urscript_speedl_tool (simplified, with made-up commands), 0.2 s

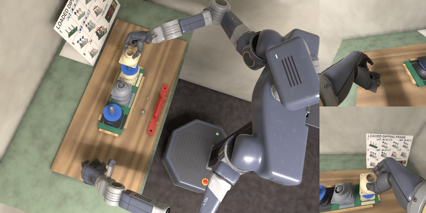R -25 1074 618, -33 87 -37, -75 -1 67, 20, tips 15 22 124, 15 67 126, 6 45 62, -10 43 56, -22 42 51. L -159 1226 153, 6 86 51, 99 0 -11, 35, tips 15 -13 124, 15 -81 125, 6 -43 74, -10 -40 66, -22 -39 60. Base. Camera 1343, 9 94 32, 100 -10 0

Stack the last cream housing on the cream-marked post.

right: speedl(in_tool([0.009, -0.014, 0.008, 0.00, 0.00, 0.00]), a=5)
right: rq_move(243)
right: set_thumb([0.000, 0.000, 0.000])
right: set_index([0.000, 0.000, 0.000])
right: set_middle([0.000, 0.000, 0.000])
right: set_ring([0.000, 0.000, 0.000])
right: set_little([0.000, 0.000, 0.000])
left: speedl(in_tool([-0.130, -0.023, 0.006, -0.03, -0.02, 0.05]), a=5)
left: rq_move(164)
left: set_thumb([0.000, 0.000, 0.000])
left: set_index([0.000, 0.000, 0.000])
left: set_middle([0.000, 0.000, 0.000])
left: set_ring([0.000, 0.000, 0.000])
left: set_little([0.000, 0.000, 0.000])
set_base([0.000, 0.000, 0.00])
